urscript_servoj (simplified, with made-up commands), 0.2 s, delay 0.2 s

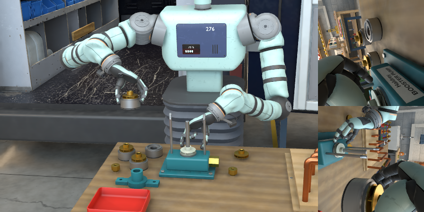R joints 52 61 -33 104 112 -67 -55, 533 -170 238, 63 14 -77, -21 98 0, 53, tips 13 7 104, 18 73 105, 4 72 105. L joints 22 13 -26 109 59 -72 -61, 473 8 72, 74 -15 -66, 20 98 0, 36, tips 12 -6 104, 13 -72 105, 5 -36 62. Torso joints 301. Base. Camera 1831 192 673, -93 -20 -32, -19 98 -4
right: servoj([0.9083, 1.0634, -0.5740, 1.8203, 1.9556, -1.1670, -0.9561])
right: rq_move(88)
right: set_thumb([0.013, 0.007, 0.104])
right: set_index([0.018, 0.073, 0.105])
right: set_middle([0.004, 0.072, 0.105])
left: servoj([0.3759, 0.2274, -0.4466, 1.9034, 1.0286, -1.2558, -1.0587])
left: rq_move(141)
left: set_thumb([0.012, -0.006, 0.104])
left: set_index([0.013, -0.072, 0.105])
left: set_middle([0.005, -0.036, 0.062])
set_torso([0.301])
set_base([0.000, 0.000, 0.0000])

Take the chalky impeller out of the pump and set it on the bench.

right: servoj([0.9088, 1.0650, -0.5735, 1.8230, 1.9561, -1.1672, -0.9538])
right: rq_move(136)
right: set_thumb([0.014, 0.026, 0.102])
right: set_index([0.017, 0.059, 0.104])
right: set_middle([0.004, 0.066, 0.104])
left: servoj([0.4426, 0.2137, -0.4426, 1.7964, 1.0418, -1.2107, -1.1001])
left: rq_move(144)
left: set_thumb([0.012, -0.007, 0.104])
left: set_index([0.012, -0.072, 0.105])
left: set_middle([0.005, -0.037, 0.062])
set_base([0.000, 0.000, 0.0002])
